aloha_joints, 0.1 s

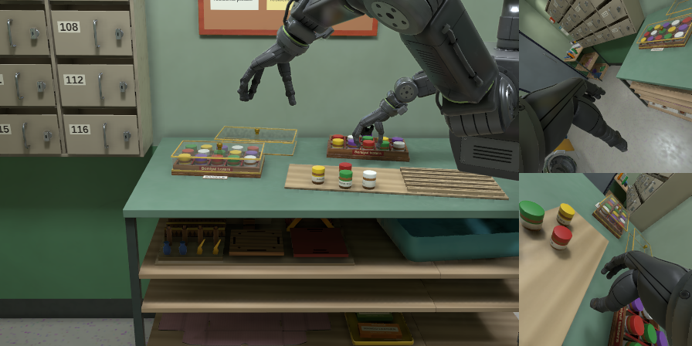R joints 57 89 -78 108 80 -34 3, 461 -410 86, 1 -1 -100, 95 31 0, 47, tips 12 10 105, 20 69 105, 5 69 106, -8 34 55, -17 32 50. L joints -14 129 30 124 96 -55 59, 462 235 349, 0 0 -100, -100 0 0, 81, tips 13 10 103, 18 -89 104, 3 -90 105, -11 -90 102, -24 -88 86. Torso joints 735. Base. Camera -62 1192 581, 47 -82 -34, -87 -50 1
[-0.246, 2.257, 0.529, 2.164, 1.684, -0.958, 1.021, 1.00, 0.013, 0.010, 0.103, 0.018, -0.089, 0.104, 0.003, -0.090, 0.105, -0.011, -0.090, 0.102, -0.024, -0.088, 0.086, 1.000, 1.550, -1.353, 1.878, 1.401, -0.587, 0.056, 0.58, 0.012, 0.010, 0.105, 0.020, 0.069, 0.105, 0.005, 0.069, 0.106, -0.008, 0.034, 0.055, -0.017, 0.032, 0.050, 0.735, 0.000, 0.000, 0.000]

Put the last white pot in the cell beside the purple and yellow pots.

[-0.246, 2.256, 0.529, 2.164, 1.683, -0.957, 1.022, 1.00, 0.013, 0.010, 0.103, 0.018, -0.089, 0.104, 0.003, -0.090, 0.105, -0.011, -0.090, 0.102, -0.024, -0.088, 0.086, 0.981, 1.530, -1.346, 2.035, 1.443, -0.611, -0.095, 0.58, 0.012, 0.010, 0.105, 0.020, 0.069, 0.105, 0.005, 0.069, 0.106, -0.008, 0.034, 0.055, -0.017, 0.032, 0.050, 0.735, 0.000, 0.000, 0.000]
